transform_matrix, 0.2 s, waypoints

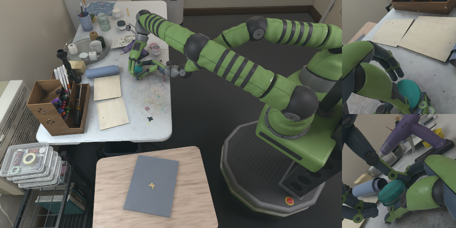R 775 373 757, 44 83 -33, 89 -44 10, 45, tips 18 21 149, 22 80 146, 6 81 146. L 782 366 791, 1 -1 -100, 38 -92 1, 64, tips 15 -2 145, 23 -81 144, 6 -81 144. Camera 45 892 1569, 42 -44 -80, -73 -68 -1
right matrix: 0.065 0.894 0.443 0.775 0.337 -0.437 0.834 0.373 0.939 0.095 -0.330 0.757; gripper: 0.045; thumb: 0.018 0.021 0.149; index: 0.022 0.080 0.146; middle: 0.006 0.081 0.146
left matrix: 0.923 0.384 0.006 0.782 0.384 -0.923 -0.011 0.366 0.001 0.013 -1.000 0.791; gripper: 0.064; thumb: 0.015 -0.002 0.145; index: 0.023 -0.081 0.144; middle: 0.006 -0.081 0.144

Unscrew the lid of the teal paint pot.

right matrix: 0.066 0.889 0.453 0.773 0.336 -0.447 0.829 0.374 0.939 0.097 -0.329 0.755; gripper: 0.031; thumb: 0.021 0.068 0.141; index: 0.019 0.038 0.131; middle: 0.006 0.056 0.139
left matrix: 1.000 0.028 0.005 0.784 0.028 -0.999 -0.022 0.364 0.005 0.022 -1.000 0.796; gripper: 0.070; thumb: 0.023 0.008 0.142; index: 0.024 -0.081 0.144
